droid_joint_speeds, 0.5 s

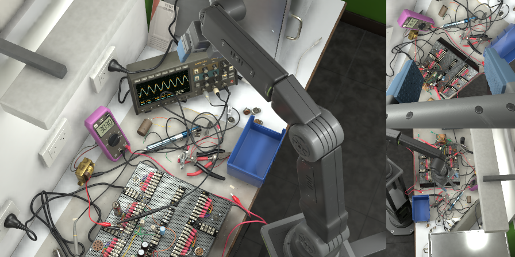R joints -17 14 80 11 70 -163, 457 122 418, 21 24 -95, -1 -97 -25, 85. Camera -295 397 1557, 44 -15 -89, -32 -95 0

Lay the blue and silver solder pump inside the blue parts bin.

[-0.05, 0.19, 0.09, 0.28, -0.26, 1.45, 0.40]
